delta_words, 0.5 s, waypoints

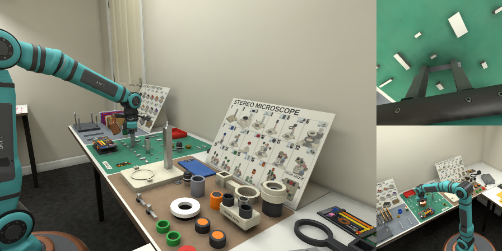R -287 390 1173, -1 100 1, 25 1 -97, 41. Base. Camera 1182, 0 24 97, 100 0 0

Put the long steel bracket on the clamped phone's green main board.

R right 10 down 11 near 19 tipnear 1 ccw 4 open 1 B500500500
